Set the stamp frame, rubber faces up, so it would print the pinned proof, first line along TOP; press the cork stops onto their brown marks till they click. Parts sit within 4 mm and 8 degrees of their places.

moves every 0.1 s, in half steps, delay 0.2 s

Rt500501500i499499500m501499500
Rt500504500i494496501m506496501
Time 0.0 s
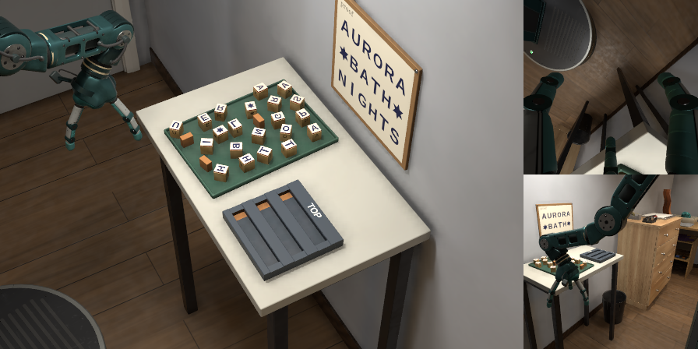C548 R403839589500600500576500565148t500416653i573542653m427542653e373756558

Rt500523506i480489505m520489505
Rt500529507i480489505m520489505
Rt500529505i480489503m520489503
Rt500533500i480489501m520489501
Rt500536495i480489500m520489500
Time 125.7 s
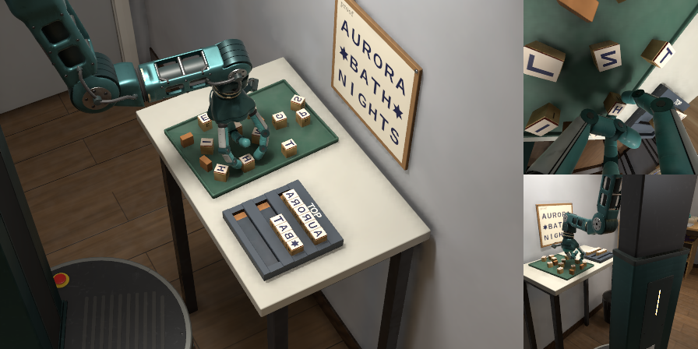C548 R482831557520592466547461421039t500530606i524514652m477513652e416766543

Ri492495501m508495501
Ri492495501m508495501
Ri492495501m508495501
Ri491495500m509495500
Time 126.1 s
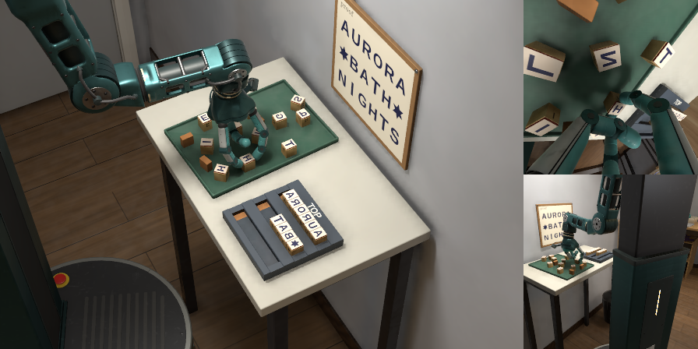C548 R482831557520592467547461421034t500530606i520511653m481511653e416766543

Ri489494498m511494498
Ri488493497m512493497
Ri488493496
hold
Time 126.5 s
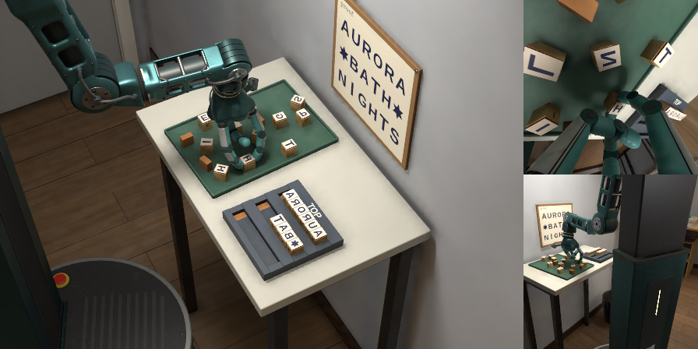C548 R482831557521592467547461421032t500529607i519511657m482511657e416766543

hold
R500492500
R500480500
R500466498502500498500
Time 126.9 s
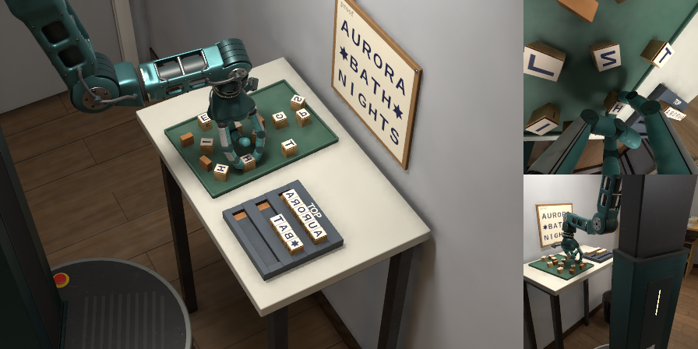C548 R482831557521592466547461421032t500530606i519511658m482511658e416766543

R499458496501494496500
R498462488500478490500
R500472480500458488500
R500486465496436487500
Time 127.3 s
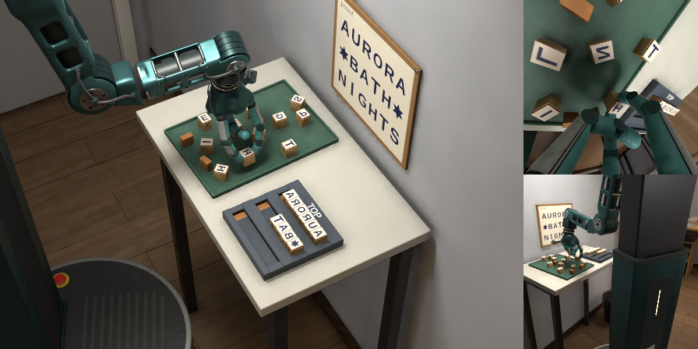C548 R482824557523592468548461422032t500529607i519511658m481511658e414766543

R502498455492420487500
R504504453490412490500
R508502452489408494500
R511502449486406498500
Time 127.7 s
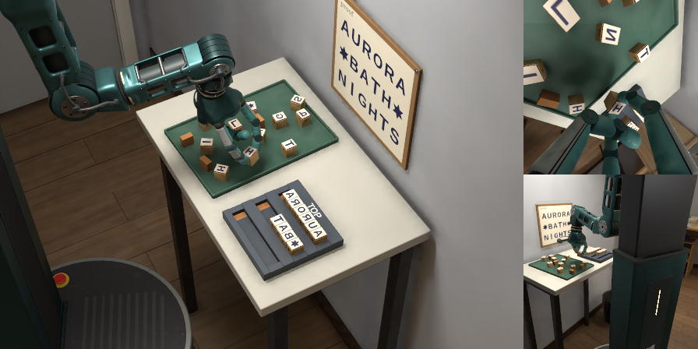C548 R483821550543588481573453450032t500530606i519511658m481511658e406768539

R514502451484408499500
R516500451484408499500
R518496450484408501500
R520496452484408501500
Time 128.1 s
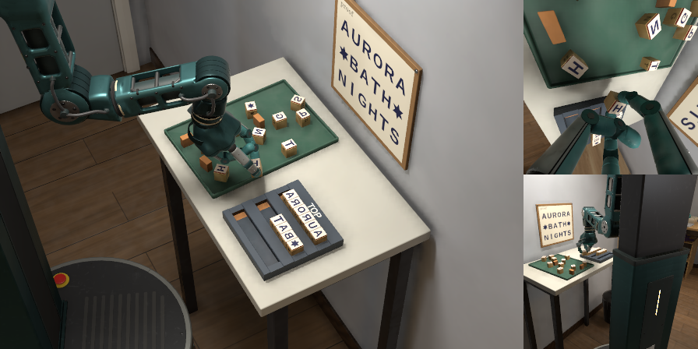C548 R485821540551586506585449511032t500529607i519511658m481511658e405768538

R524496453484408501500
R525498455482408501500
R525496457484408501500
R525498459484408503500
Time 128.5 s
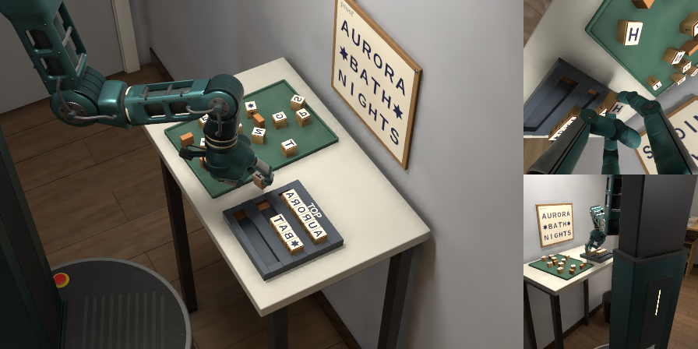C548 R489820530538588529557453568032t500530606i519511658m481511658e412767535

R526498461485408505500
R526500465487410508500
R525500469492416512500
R520502476496434513500
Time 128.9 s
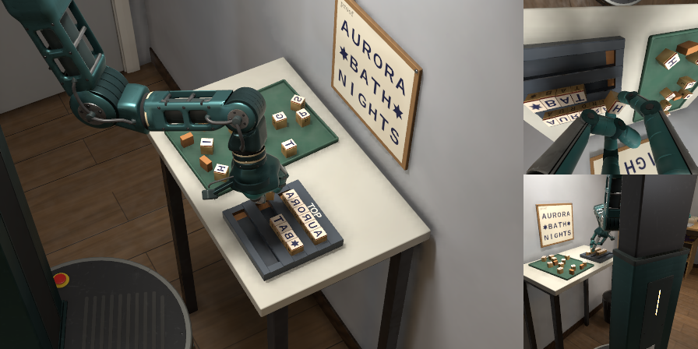C548 R494820521513592537500463593032t500530606i519511658m481511658e422764532

R511504484498456513500
R505512493499478508500
R500520498499492506500
R500522500
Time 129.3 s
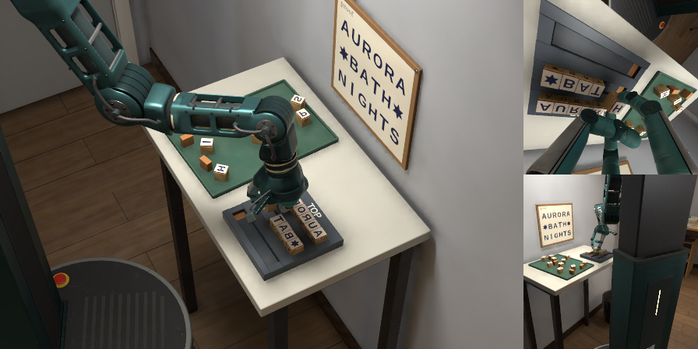C548 R498821516484593533457464583032t500529607i519511658m481511658e435759528

R500518500
R500510502
hold
R500500500
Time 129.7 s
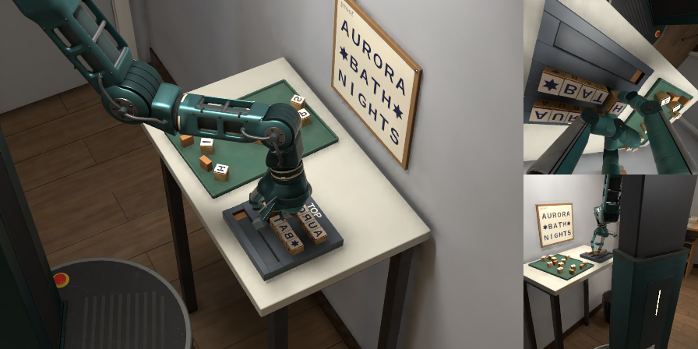C548 R497825516482593532456463582032t500530606i519511658m481511658e437758528

hold
R500500500502500500500
R502504498504500497500
R503508493506502497500
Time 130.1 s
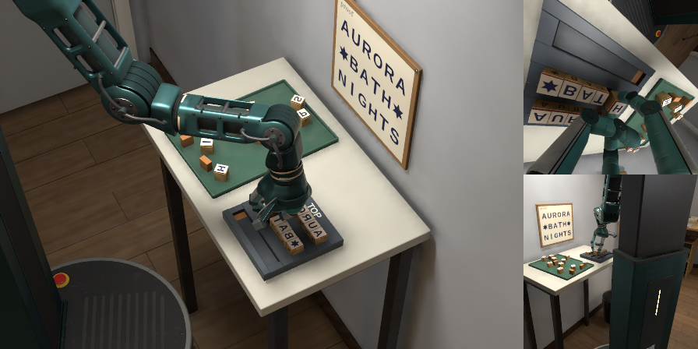C548 R497825516482593532456463582032t500529607i519511658m481511658e436758528

R501510494506502497500
R501510496
R502512498
R502508498
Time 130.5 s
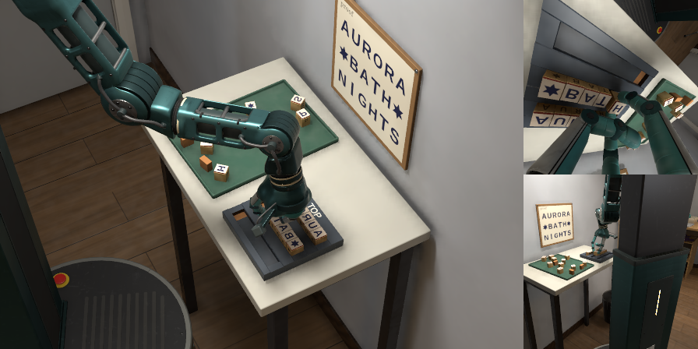C548 R498827515484592536456461581032t500530606i519511658m481511658e436758526

R502506498
hold
R500502498
R500502500
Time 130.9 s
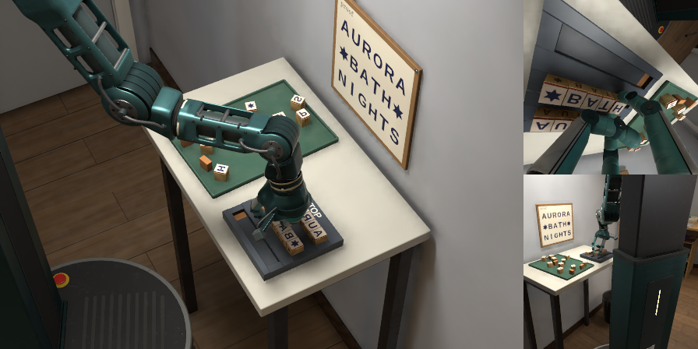C548 R498829514484592536456461581032t500529607i519511658m482511658e437758526

R500502500
hold
hold
Ri505503499m495503499
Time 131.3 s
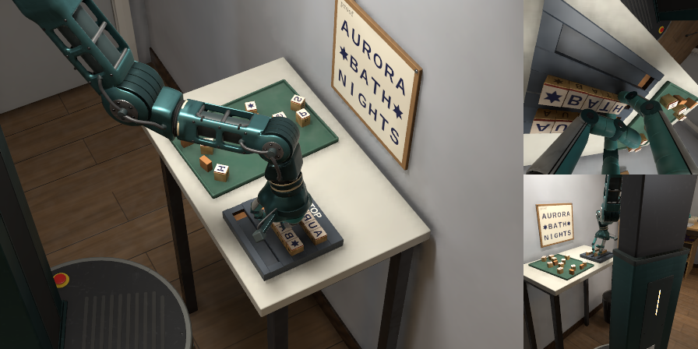C548 R498829514484592536456461581032t500530606i519511658m481511658e437758526

Ri508505499m492505499
hold
Ri508505498m492505498
Ri504502498m495503498
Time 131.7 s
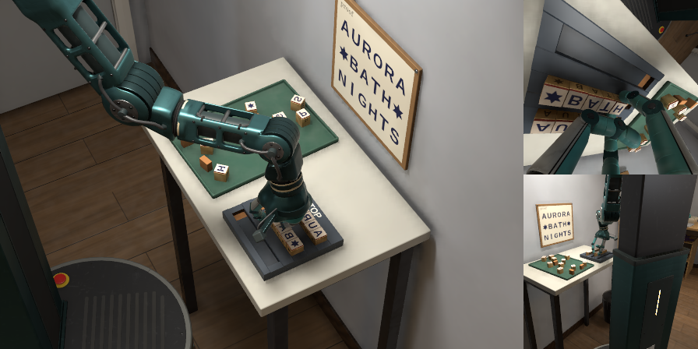C548 R498829514484592536456461581039t500530606i523513657m477513657e437758526

Ri499500497m500500497
Ri496498497m504498497
hold
hold
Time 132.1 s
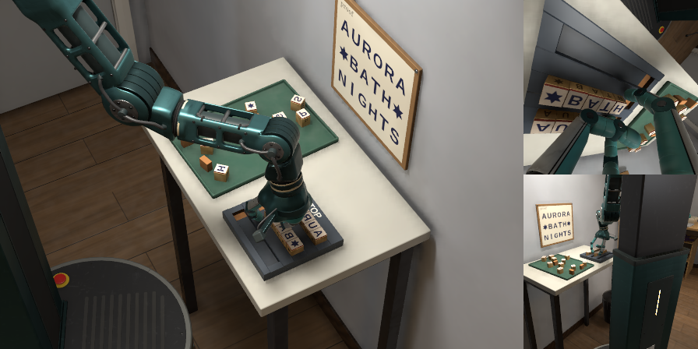C548 R498829514484592536456461581045t500529607i527516654m473516654e437758526

R500490500
R500480502500498500500
R499474516498492500500
R497474539498482500500
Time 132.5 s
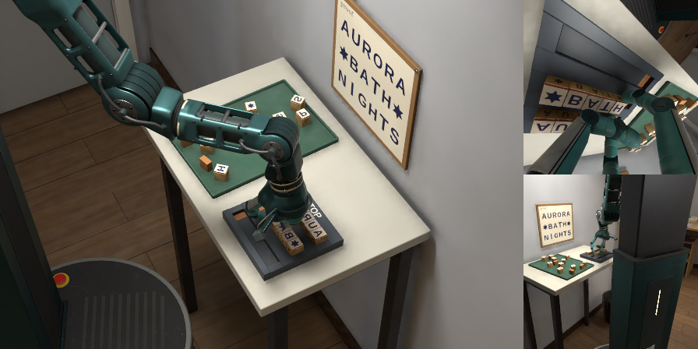C548 R498829514484592536456461581041t500530606i524514652m476514653e437758526

R493484576498464500500
R489494612498448498500
R487498634495440497500
R484500643495436497500
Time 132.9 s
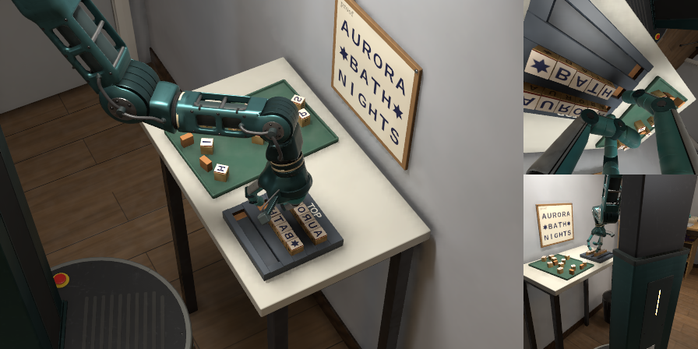C548 R497824526478593530441462571040t500529607i524514652m476514653e433760533

R483500645497434496500
R482500643499434496500
R483498645499434496500
R480498644499436496500
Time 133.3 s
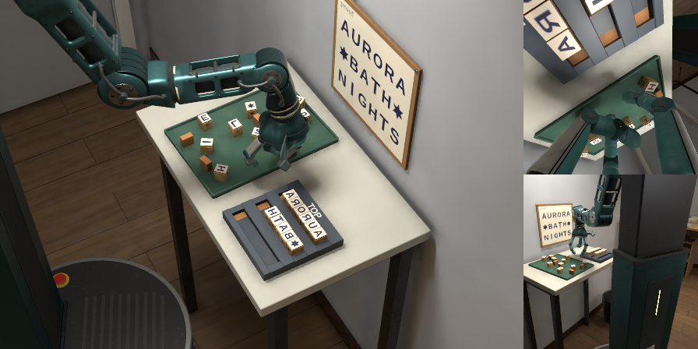C548 R493824556470594514413467536040t500530606i524514652m476514653e430761545

R481502635499440496500
R482506619501448496500
R488508583502464498500
R493510544502480498500
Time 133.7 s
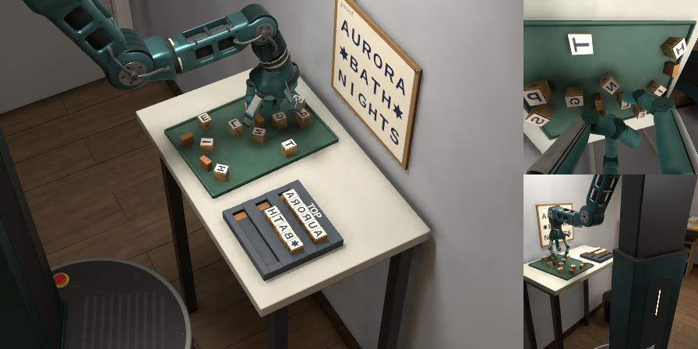C548 R489824582469595499405469498040t500529607i524514652m476514653e431760554

R497506517
R501502504502498500500
hold
hold
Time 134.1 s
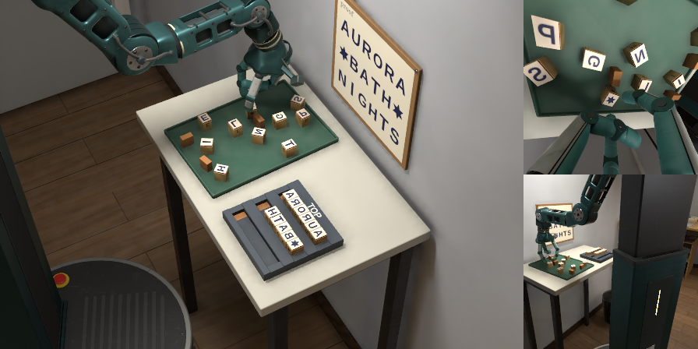C548 R487825594472596493406471480040t500530606i524514652m476514653e432758559

R500510498
R500520498502500500500
R502522498
R502518500
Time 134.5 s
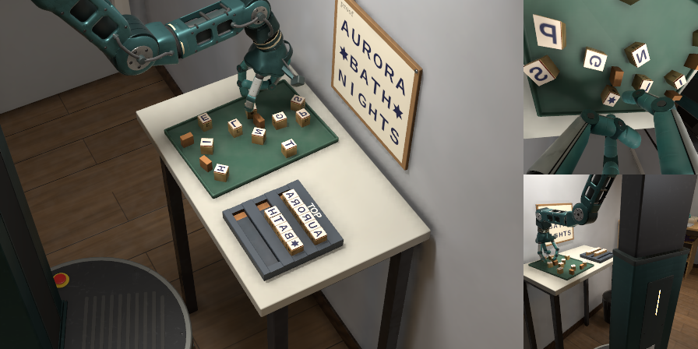C548 R487826594472596494406471480040t500530606i524514652m476514653e432758559

R500512500
R500508500
hold
hold
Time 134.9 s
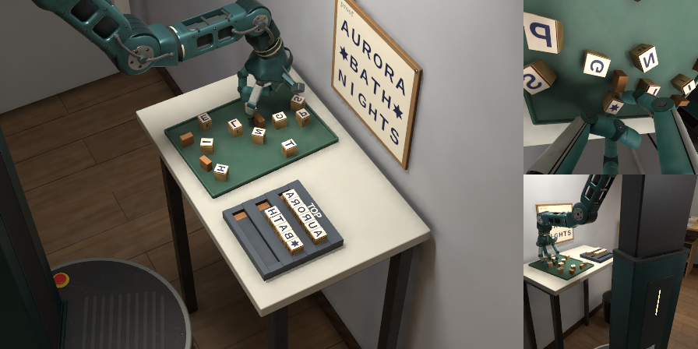C548 R487830594472596495406471480040t500530606i524514652m476514653e432758559

R500500500
hold
hold
Ri491495500m510494500
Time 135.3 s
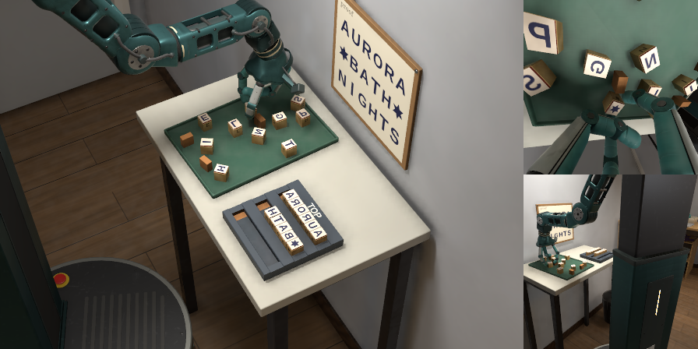C548 R488831594472596495406471480040t500530606i524514652m476514653e432758560

Ri492495501m508495501
Ri492495501m509495501
Ri492495501m510494500
hold
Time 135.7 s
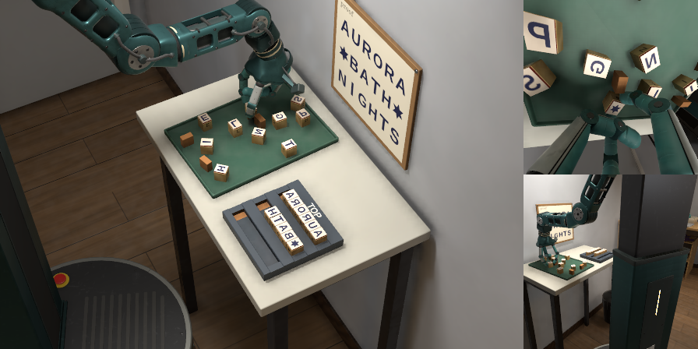C548 R487831594472596494406471480034t500529607i520512653m481511654e432758559

Ri490494500m513493497
Ri488493497
hold
hold
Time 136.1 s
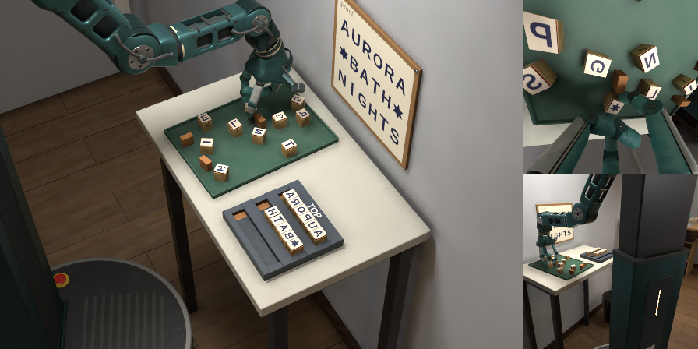C548 R488830594472596495406471480032t500530606i520511657m482510657e433758560

R500494498
R500482498
R499468496500502500500
R500458490500506500500
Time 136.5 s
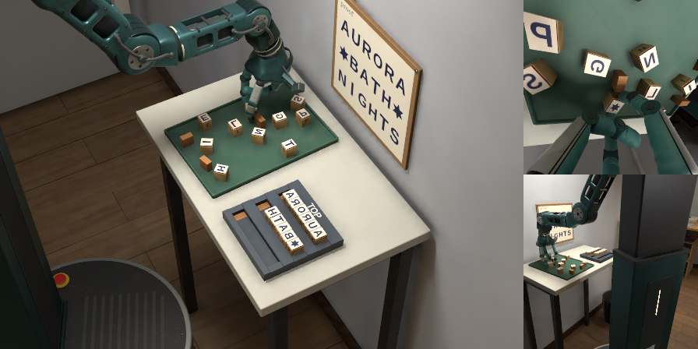C548 R488830594472596494406471480032t500529607i520511658m482510657e432758559

R504462463500518500500
R508472432500534500500
R511486399500550500500
R513496376500562500500
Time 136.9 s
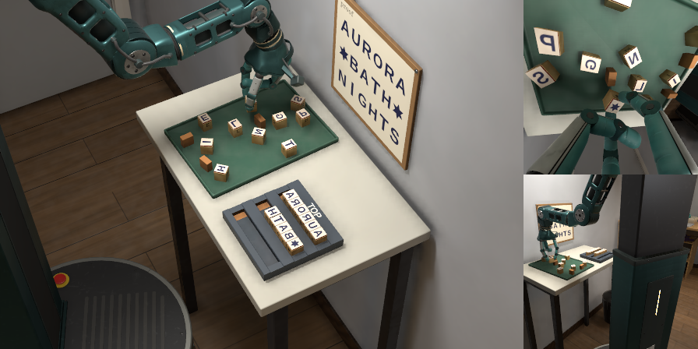C548 R488822591472596496405472486032t500530606i520511658m482510657e430759557

R513500366498566500500
R513500364498568500500
R511500364498568500500
R509500364498568500500
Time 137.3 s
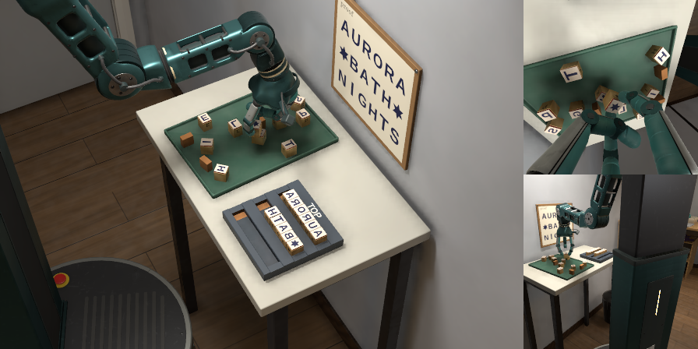C548 R491820562474596511410472532032t500530606i520511658m482510657e426763544

R509500366498566498500
R508500375496562499500
R507500401496550501500
R505502434498534500500
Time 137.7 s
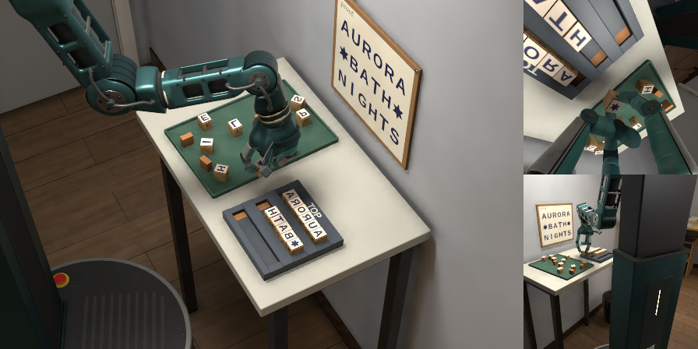C548 R493820537481596521432472568032t500530606i520511658m482510657e426763537

R502512467498518500500
R502520489
R500522500
R500518500
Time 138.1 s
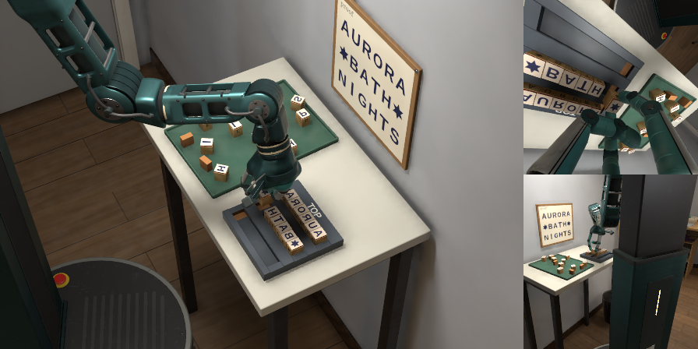C548 R494821522488596525454472584032t500530606i520511658m482510657e428762533

R500512500
hold
hold
hold
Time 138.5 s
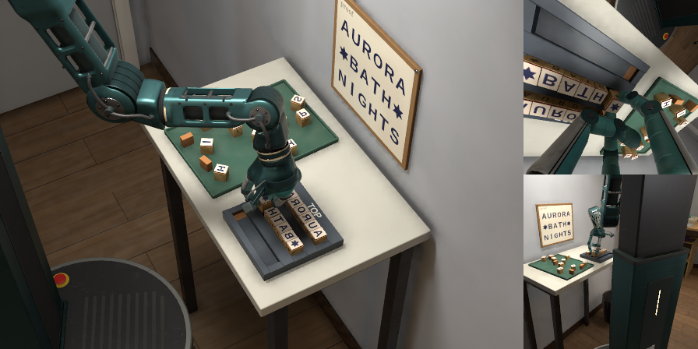C548 R494825521487596524454473585032t500529607i520511658m482510657e428762533

R502500500502500498500
R502504498
R501508496
R501510496
R503510495
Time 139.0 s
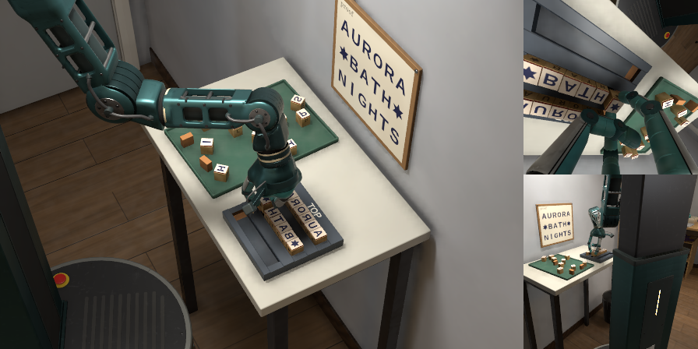C548 R495826521488596525454473584032t500530606i520511658m482510657e428762533

R502508498
R502506498
hold
R500502498
